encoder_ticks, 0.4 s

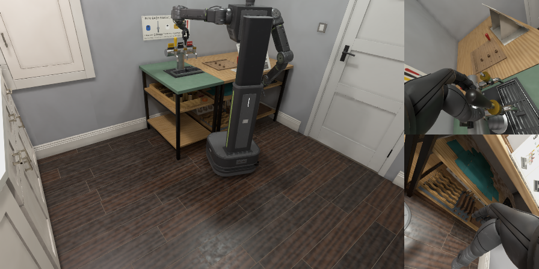R joints -40 13 0 83 1 -11 -1, 164 -299 660, -7 -19 -98, 99 13 -10, 81, tips 13 -10 103, 18 89 104, 3 90 105, -11 90 102, -24 88 86. L joints 90 63 -102 78 119 -52 -50, 569 349 1078, -1 2 -100, -62 79 2, 38, tips 13 -14 105, 20 -64 106, 5 -64 106, -8 -34 55, -18 -33 48. Torso joints 862. Base. Camera -1662 829 1515, 80 -25 -55, -27 -96 5
1594,2194,2048,2998,2054,1918,2037,81,13,-10,103,18,89,104,3,90,105,-11,90,102,-24,88,86,3068,2765,893,2930,3405,1460,1484,38,13,-14,105,20,-64,106,5,-64,106,-8,-34,55,-18,-33,48,862,0,0,2048

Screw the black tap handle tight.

1598,2193,2047,2992,2054,1920,2037,81,13,-10,103,18,89,104,3,90,105,-11,90,102,-24,88,86,3170,2808,761,3170,2806,1545,2529,38,13,-13,105,20,-64,106,5,-64,106,-8,-34,55,-17,-33,50,864,0,0,2048
